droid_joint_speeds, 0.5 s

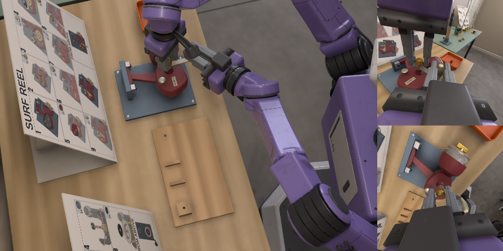R joints 145 38 53 80 86 124 -153, 513 -256 117, 0 0 -100, -62 -78 0, 26. L joints 141 -6 70 99 -133 -44 128, 453 -270 122, 68 -72 -17, -73 -69 0, 16. Torso joints 465. Base. Camera 491 477 1321, -1 -42 -91, -100 8 -3

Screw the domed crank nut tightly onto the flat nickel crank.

[0.00, 0.00, 0.00, -0.01, 0.00, 0.00, -0.01, 1.00, 0.00, 0.00, 0.00, 0.00, 0.00, 0.00, 0.00, 1.00, 0.000, 0.000, 0.000, 0.000]
